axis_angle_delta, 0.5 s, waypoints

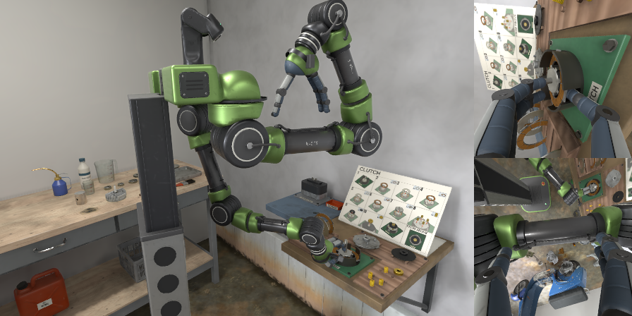R 261 -220 1487, 0 0 -100, 100 0 0, 126, tips 0 -75 146, 12 74 147, -12 74 147. L 544 -77 893, 87 25 -42, -41 -11 -91, 27, tips 0 25 145, 12 -19 147, -12 -19 147. Base. Camera -168 -888 1576, 33 90 -27, 93 -35 -4

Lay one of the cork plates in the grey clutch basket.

right position: 0.0 0.0 0.0; rotation: -0.99 -0.14 0.00 0.1
left position: -1.3 -0.3 -0.8; rotation: -0.30 0.95 0.00 5.6; gripper: 2.8; thumb: 0.0 -0.1 0.0; index: 0.0 -0.1 0.0; middle: 0.0 0.0 0.0
base: 0.0 0.0 0.0
